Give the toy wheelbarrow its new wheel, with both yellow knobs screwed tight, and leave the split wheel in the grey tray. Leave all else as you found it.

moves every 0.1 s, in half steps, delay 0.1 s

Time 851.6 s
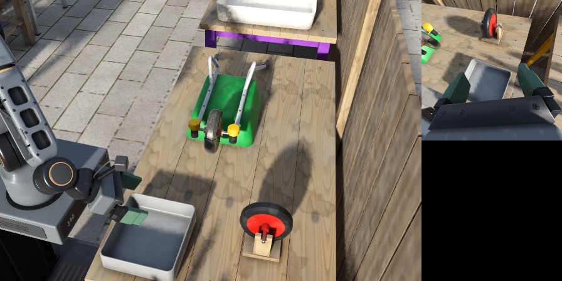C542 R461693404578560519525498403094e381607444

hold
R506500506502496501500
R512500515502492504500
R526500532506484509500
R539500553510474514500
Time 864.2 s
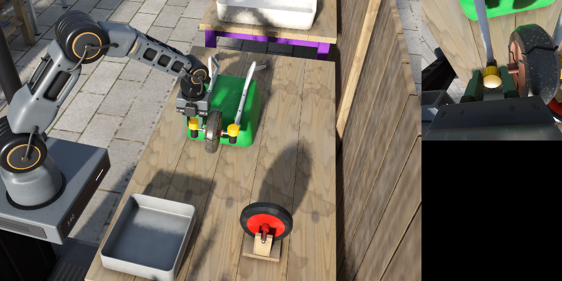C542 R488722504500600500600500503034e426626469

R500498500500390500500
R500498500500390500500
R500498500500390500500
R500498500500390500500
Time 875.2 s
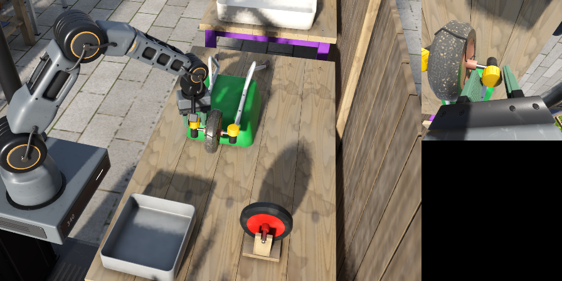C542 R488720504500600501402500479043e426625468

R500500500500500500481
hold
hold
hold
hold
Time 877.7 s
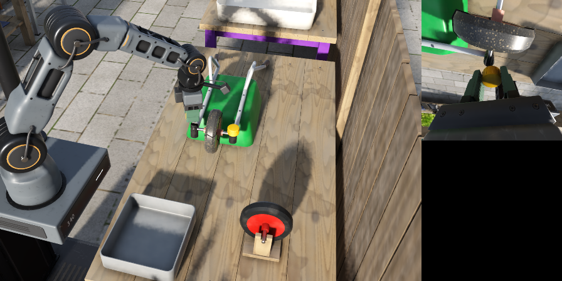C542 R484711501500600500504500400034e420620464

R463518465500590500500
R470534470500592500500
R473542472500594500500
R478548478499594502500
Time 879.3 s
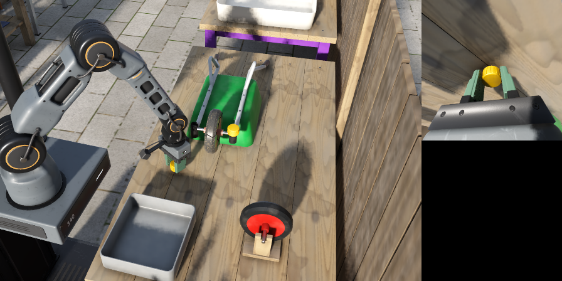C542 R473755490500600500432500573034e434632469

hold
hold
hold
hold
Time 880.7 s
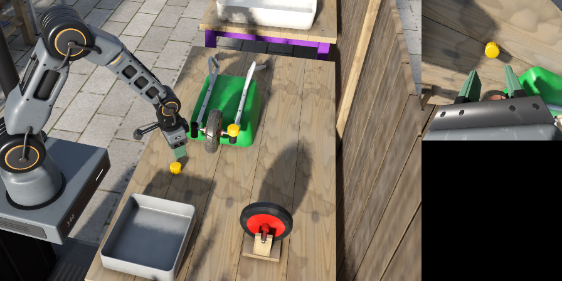C542 R476731489516598508471497596048e417617460

R528438495528586490500
R531440494529586496500
R535442495529586500500
R539442495527586506500
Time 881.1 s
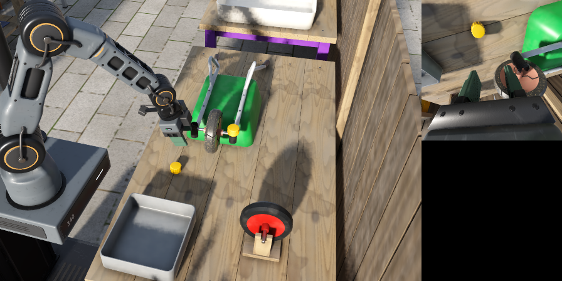C542 R482717488530595514534476591048e409613455

R543446497528586509500
R547452498529586510500
R552458501529586510500
R554462505528586512500
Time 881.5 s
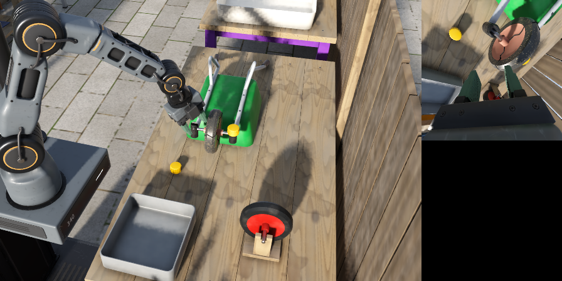C542 R492706487532594513583465544048e411613454

R557470509524584514500
R559478513523584520500
R557490519519584525500
R556498524514584529500
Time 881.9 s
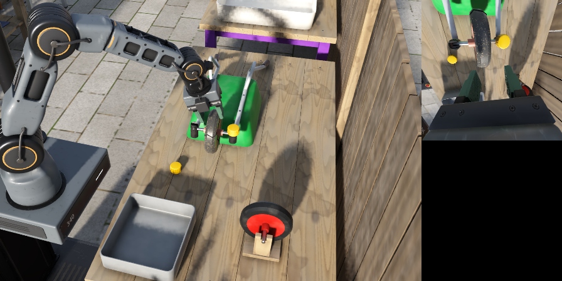C542 R505700490527596511595476479048e421619458

R553510529508584532500
R548520532502580533500
R538528530497564529500
R524530521494546523500
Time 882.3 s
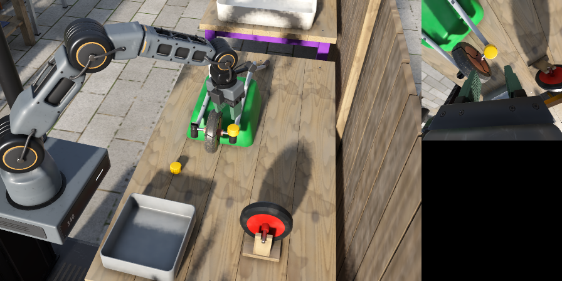C542 R516703496507600503568497427048e437634465

R512518511495524511500
R503504502499508502500
R500498500
hold
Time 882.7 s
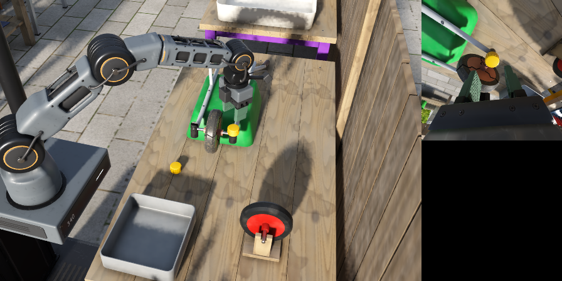C542 R518706498500600500556500417048e441639467

R500504500500500500497
R500520500
R501540498
R501554498
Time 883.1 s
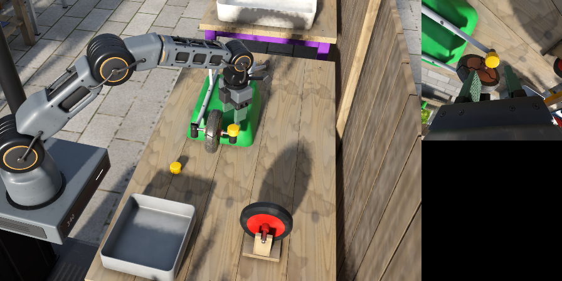C542 R518709498500600500556500417048e442641467

R500558500
R500552500
R500542500
R500522500
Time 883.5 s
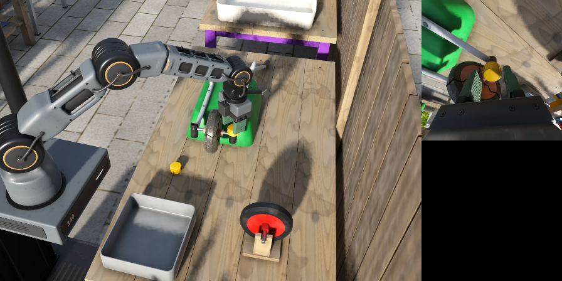C542 R518721498500600500556500417045e444644468

hold
hold
R498498499500498500479
hold
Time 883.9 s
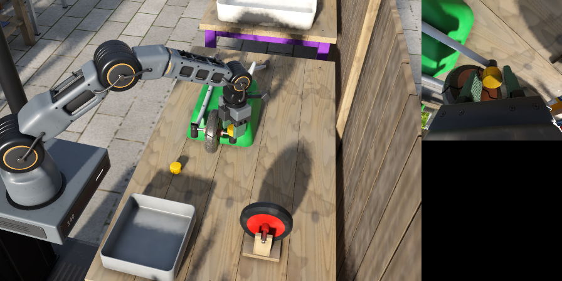C542 R518723498500600500556500417045e444644468

hold
hold
hold
hold
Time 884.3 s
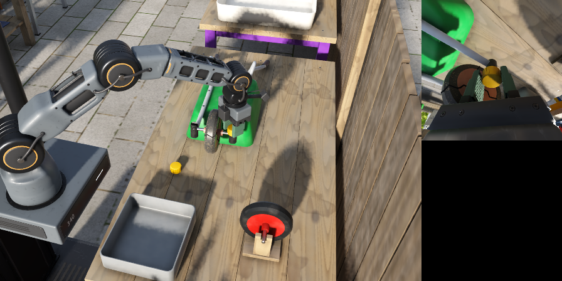C542 R518723498500600500556500417034e444644468

hold
hold
R500500500500454500500
R500500500500408500500
R500500500500390500500
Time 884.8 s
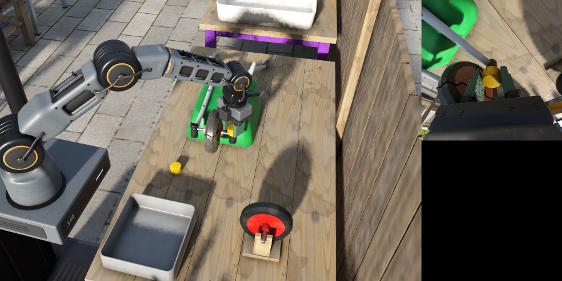C542 R518723498500600500580500441034e444644468

R500500500500390500500
R500500500500388500500
R500500500500388500500
R500500500500390500500
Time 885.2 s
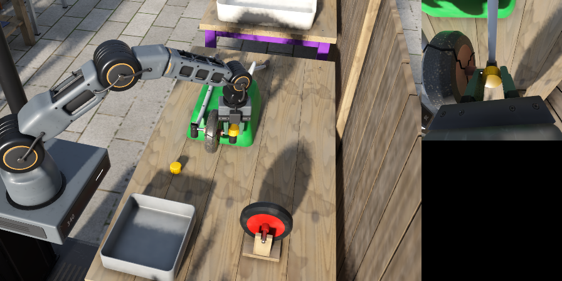C542 R518722498500600500598500520034e444644468

R500500500500390500500
R500500500500390500500
R500500500500392500500
R500500500500388500500
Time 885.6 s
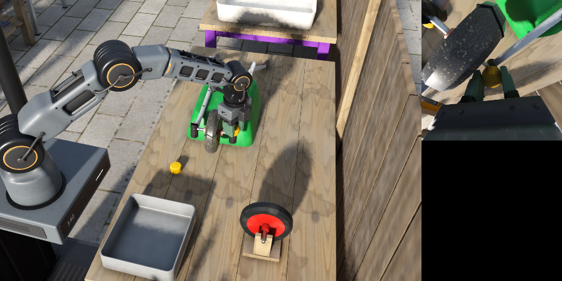C542 R518722498499600500551500586034e444644468

R500500500501388498500
R500500500501390498500
R500500500500390500500
R500500500501390498500
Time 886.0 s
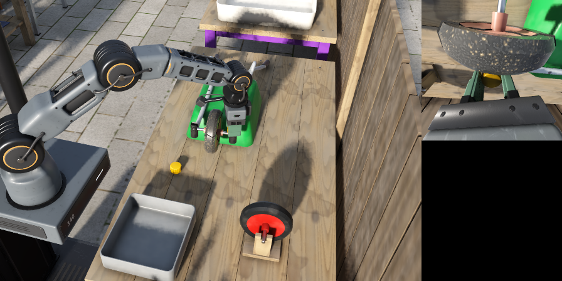C542 R518722498499600500470500595034e444644468

R500500500501390498500
R500500500500390500500
R500500500500390500500
R500500500500390500500
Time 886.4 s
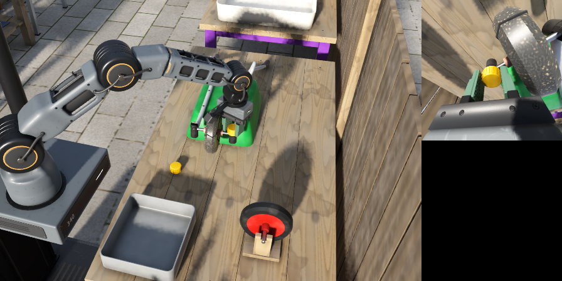C542 R518722498500600500409500542034e444644468

R500500500500390500500
R500500500501390498500
R500500500501388498500
R500500500498388499500
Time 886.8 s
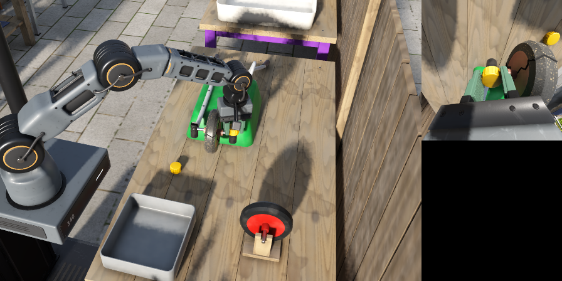C542 R518722498499600500408500460034e444644468

R500500500499390497500
R500500500501390498500
R500500500501392498500
R500500500501390498500
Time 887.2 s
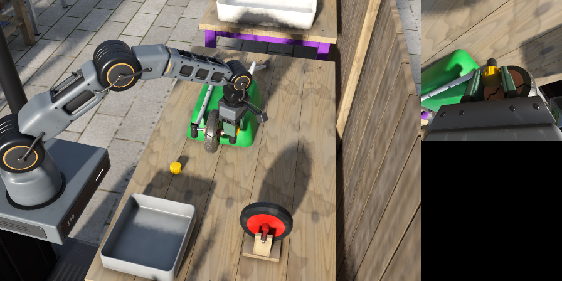C542 R518722498500600500468500405034e444644468

R500500500501396498510
R500500500501436498509
hold
R500500500500498500500
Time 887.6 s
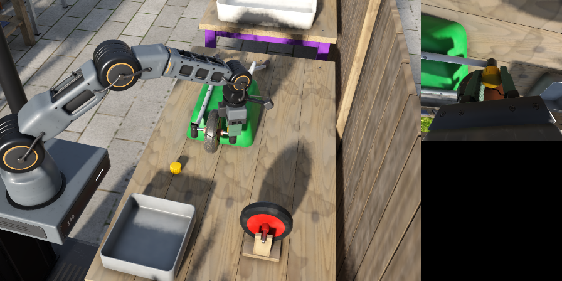C542 R518722498500600500516500401034e444644468

hold
hold
R502498501501508498500
R500498500501546498500
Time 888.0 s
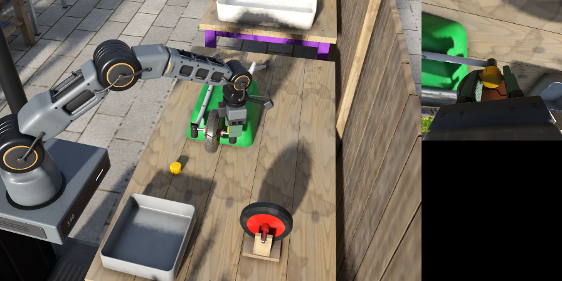C542 R518722498500600500514500401043e444644468

R500500500502588501500
R500500500502606501500
R500500500500608500500
R500500500500608500500
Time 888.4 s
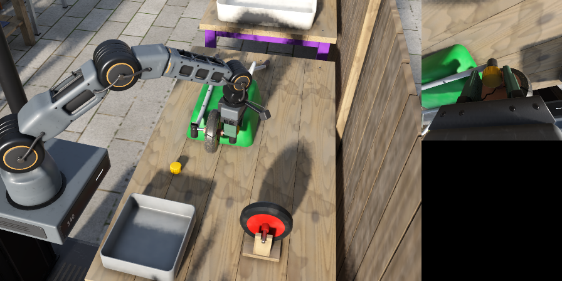C542 R518722498500600500444500417043e444644468

R500500500500610500500
R500500500502610501500
R500500500502610501500
R501500498499610502500
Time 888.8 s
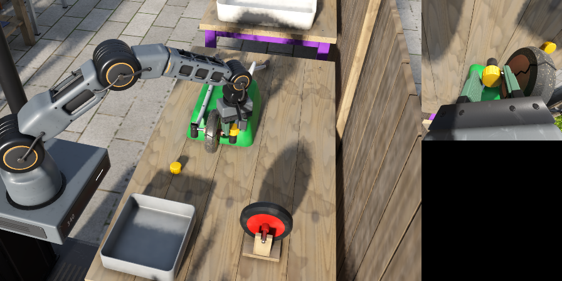C542 R518722498500600501401500486043e444644468

R500500500499610502500
R500500500500610500500
R500500500501610498500
R500500500500610500500
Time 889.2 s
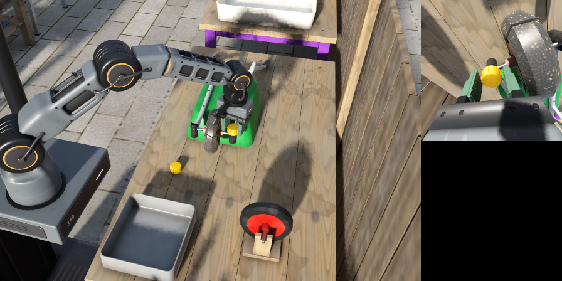C542 R518722498500600500423500564043e444644468

R498500499502610501500
R498500499502610501500
R500498500500612500500
R500500500500610500500
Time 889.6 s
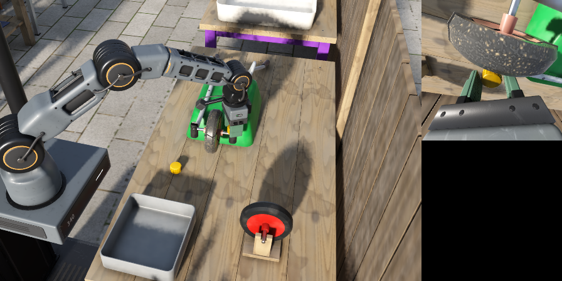C542 R518722498500600500496500600043e444644468

R500500500500610500500
R500500500502610501500
R500500500502610501500
R500500500500608500500
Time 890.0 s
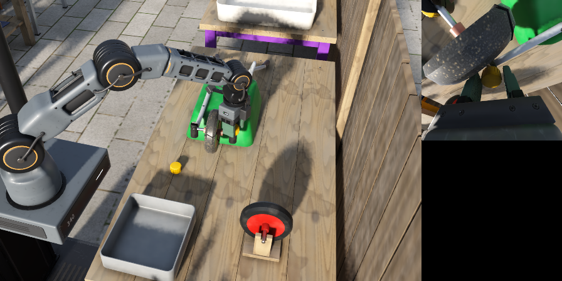C542 R518722498500600500572500570043e444644468

R500500500500610500500
R500500500500610500500
R501500498500610500500
R500500500500610500500
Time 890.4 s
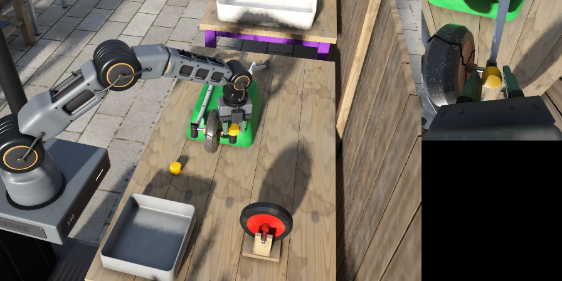C542 R518722498500600500600500494043e444644468

R500500500500610500500
R500500500500610500500
R500498500502602501500
R500498500500564500500
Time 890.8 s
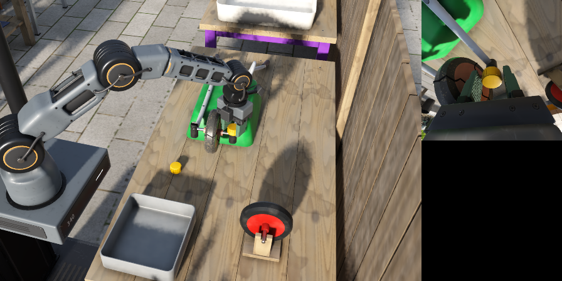C542 R518722498500600500564500423043e444644468

R500500500500522500500
hold
R498500499500500500481
hold
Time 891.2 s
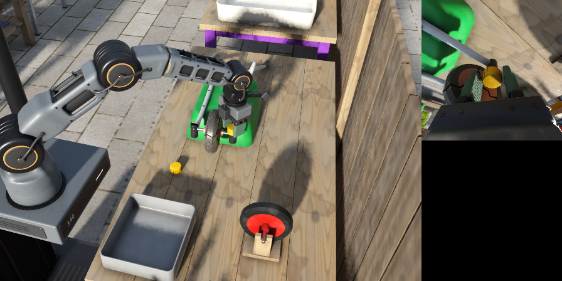C542 R518722498500600500556500417043e444644468

hold
hold
hold
hold
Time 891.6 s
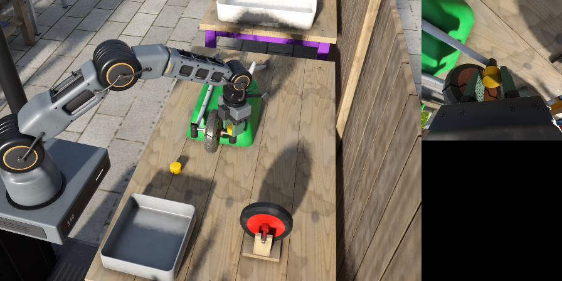C542 R518722498500600500556500417034e444644468

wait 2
R500500500500454500500
R500500500500406500500
R500500500500390500500
R500500500500390500500
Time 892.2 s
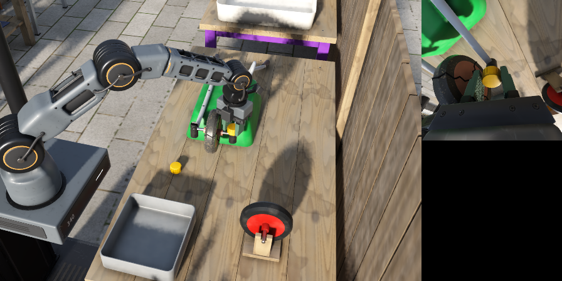C542 R518722498500600500591500459034e444644468

R500500500500390500500
R500500500500390500500
R500500500500390500500
R500500500500390500500
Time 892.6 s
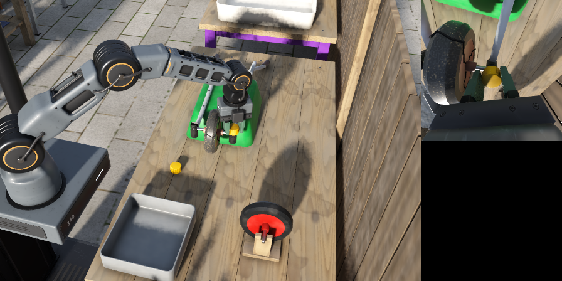C542 R518722498500600500592500540034e444644468

R500500500501390498500
R500500500501390498500
R500500500500390500500
R500500500501388498500
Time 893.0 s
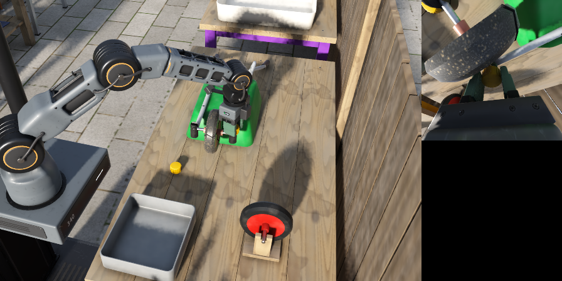C542 R518722498499600500532500595034e444644468

R500500500501388498500
R500500500500390500500
R500500500500390500500
R500500500500390500500
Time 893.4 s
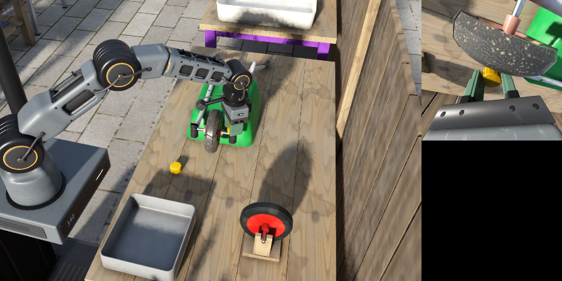C542 R518721498500600500451500587034e444644468

R500500500500388500500
R500500500501388498500
R500500500501390498500
R500500500500390500500
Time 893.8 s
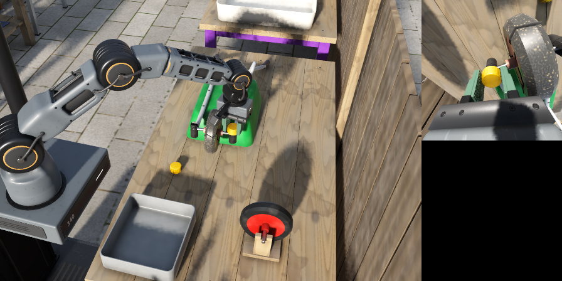C542 R518721498500600500402500522034e444644468

R500500500498390499500
R500500500498390499500
R500500500500390500500
R500500500501388498500
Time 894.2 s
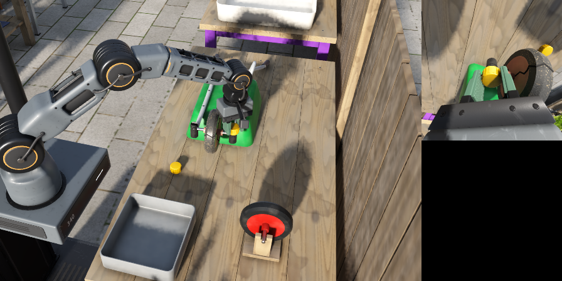C542 R518721498499600500418499443034e444644468

R500500500501388498500
R502500501501390498500
R502500501501392498500
R502500501501398498510
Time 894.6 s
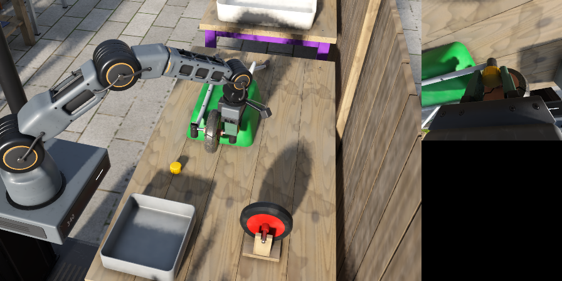C542 R518721498499600500488500401034e444644468

R502500501501434498509
hold
hold
hold
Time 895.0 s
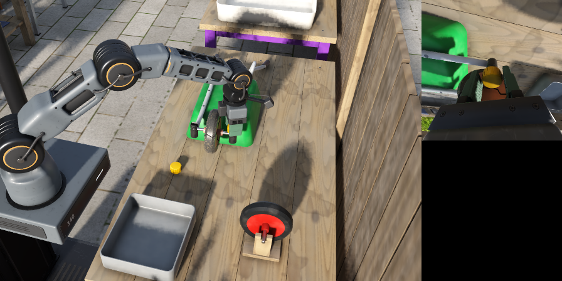C542 R518721498500600500517500401043e444644468

hold
R498500499500508500500
R498500499500546500500
R500500500500588500500
R500500500500606500500
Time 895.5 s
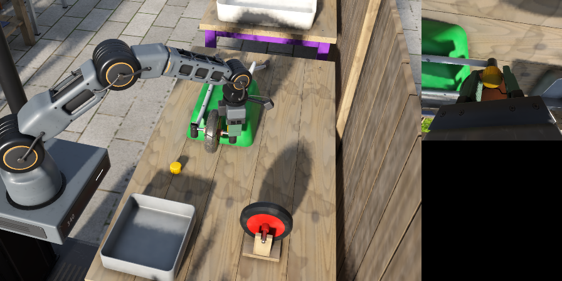C542 R518721498500600500492500400043e444644468

R500500500500608500500
R500500500502610501500
R500500500502610501500
R501500498500612500500
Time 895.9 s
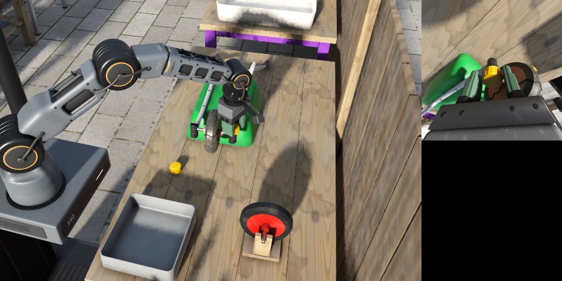C542 R518721498500600500422500438043e444644468

R500500500500612500500
R500500500502610501500
R500500500502610501500
R498500499499610502500
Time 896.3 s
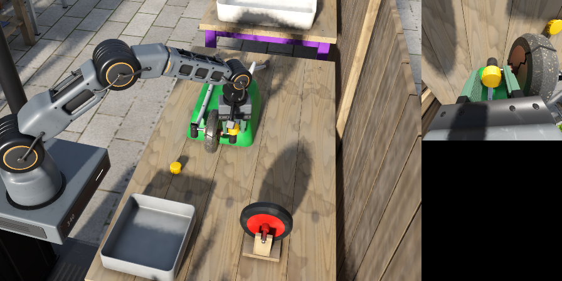C542 R518721498500600501402500517043e444644468

R498500499499608502500
R500500500500610500500
R500498500500612500500
R500498500500610500500
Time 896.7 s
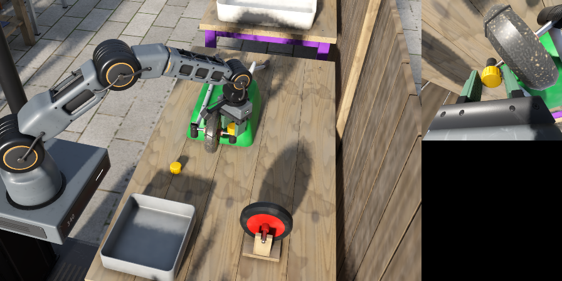C542 R518721498500600500447500585043e444644468

R500500500500610500500
R500500500503608499500
R500500500503610499500
R500500500500610500500
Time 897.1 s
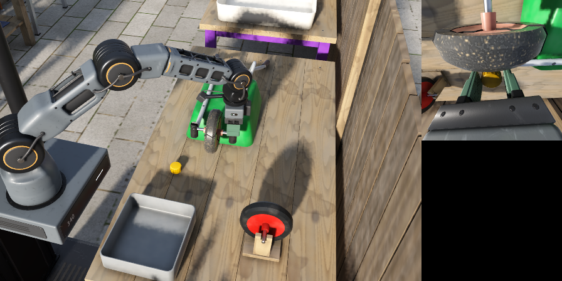C542 R518721498500600501527499596043e444643468

R500500500499610502500
R500500500500610500500
R501500498500610500500
R500500500502608501500
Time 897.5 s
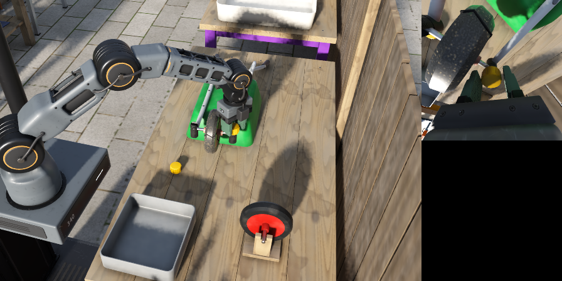C542 R518721498500600500590500544043e444644468

R500500500502610501500
R500498500500610500500
R500500500500610500500
R500500500500610500500
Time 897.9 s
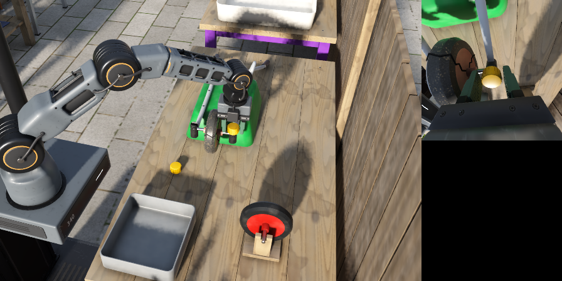C542 R518721498500600500593500463043e444644468

R500500500500602500500
R500500500500564500500
R500500500500522500500
hold
